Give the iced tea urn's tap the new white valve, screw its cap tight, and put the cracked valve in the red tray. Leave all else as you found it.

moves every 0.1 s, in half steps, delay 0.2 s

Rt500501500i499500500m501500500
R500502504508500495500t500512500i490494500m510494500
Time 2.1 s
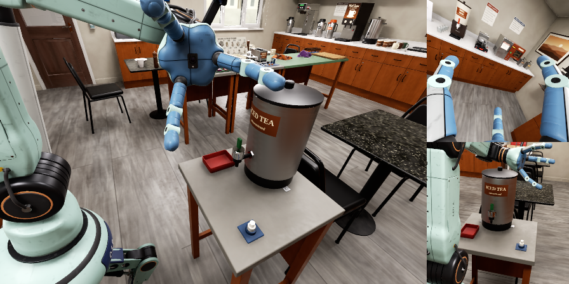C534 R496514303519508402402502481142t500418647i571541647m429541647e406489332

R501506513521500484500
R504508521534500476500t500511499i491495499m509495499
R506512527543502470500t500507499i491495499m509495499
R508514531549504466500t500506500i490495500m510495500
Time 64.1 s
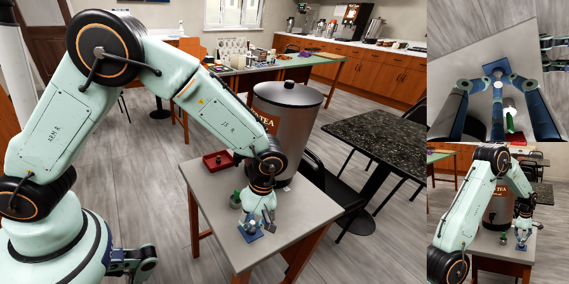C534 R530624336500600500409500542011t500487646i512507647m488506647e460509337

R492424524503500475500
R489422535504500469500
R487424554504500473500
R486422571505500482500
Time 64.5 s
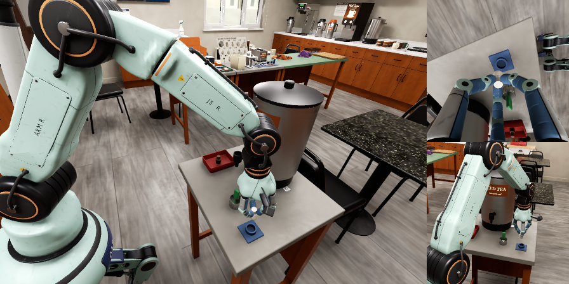C534 R530611339512599501410510542011t500487646i512507647m488506647e450502337

R488426579506500491500
R489432583506498498500
R488444589504498507500
R489456597501500513500
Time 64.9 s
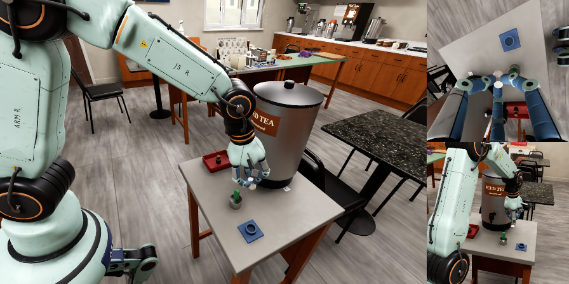C534 R527593355526596505412522543011t500488646i512507647m488506647e433495339

R491480598496500524500
R493502593494500532500
R495512574495500529500
R495512555495500522500
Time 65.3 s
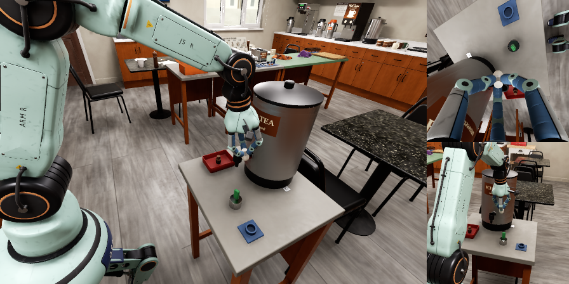C534 R524585373517598504410514542011t500488646i512507647m488506647e436496343

R497508528497500514500
R498504508
hold
hold
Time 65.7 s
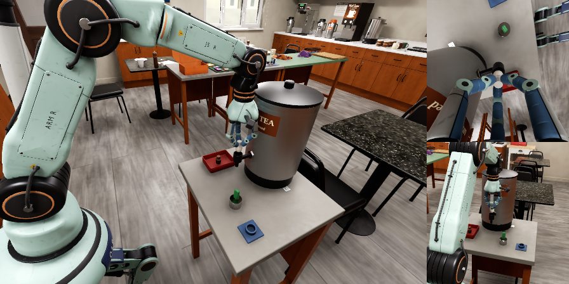C534 R523587385500600499409500542011t500488646i512507647m488506647e447503350

R503508501
R503518501t500507497m512495494
R501524502
R500522500
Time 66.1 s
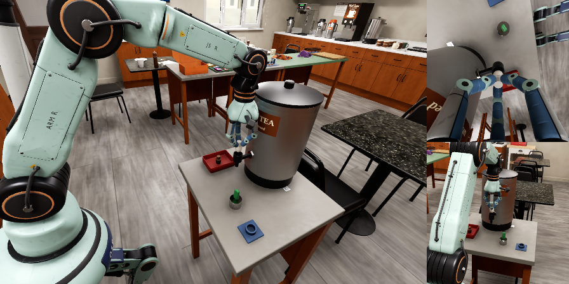C534 R523588385500600500409500542011t500488646i512507647m488506647e447503350

R500522500
R500522500
R500522500
R500520500
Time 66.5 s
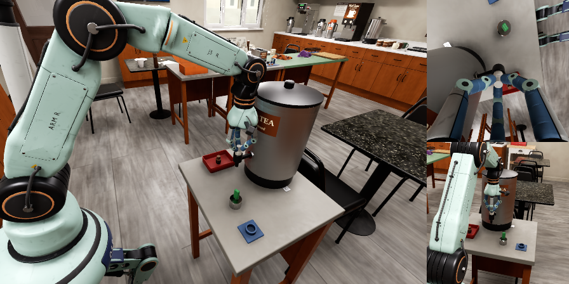C534 R523594385500600500409500542011t500487646i512507647m488507647e449504351

R500512500
hold
hold
Rt500504498i494497497m506497497
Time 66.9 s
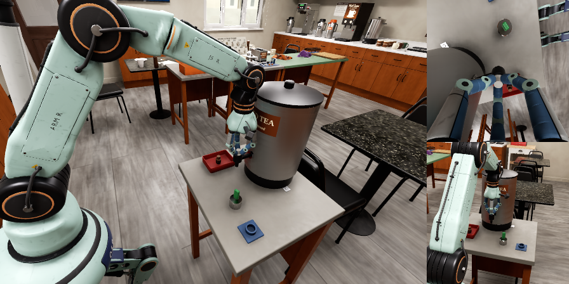C534 R523596385500600500409500542011t500487646i512507646m488507646e449505351

Rt500501500i499500500m501500500
Rt500498500i502501500m498501500
Rt500496500i504502500m496502500
Rt500492499i508505500m492505500
Rt500491500i509505501m491505501
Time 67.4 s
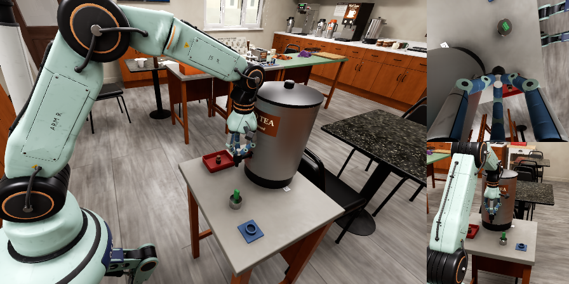C534 R523596385500600500409500542013t500485647i513507646m488507646e449505351

Rt500494500i509506501m491506501
Rt500498500m496503500
Ri500501500m500501500
Ri498499500m502499500
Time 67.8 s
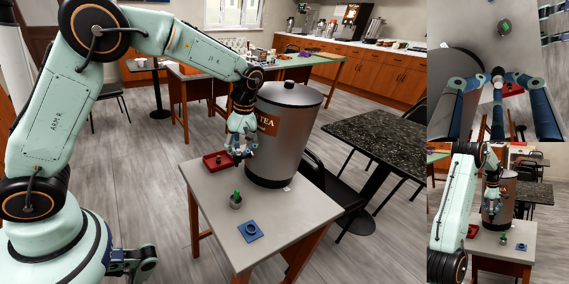C534 R523597385500600500409500542030t500477646i520511646m480511647e449505351

Ri497498500
hold
hold
R499478498t500487500i511506500m489506500
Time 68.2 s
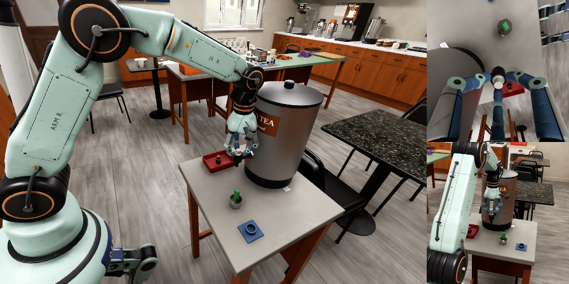C534 R523597385500600500409500542030t500477646i520512647m480512647e449505351

R497458492502500496500m488506500
R494454468504500488500i510506500
R491466442508500479500t500496500
R490494425508500476500
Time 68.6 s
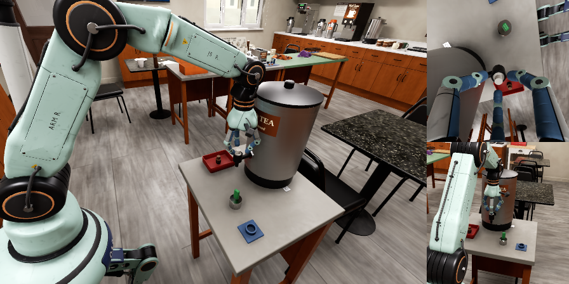C534 R523591384502600501409501542050t500466646i528516647m472516647e445501348

R488526422505500478500
R492554432502500485500
R494568442499500491500
R499574461494500506500
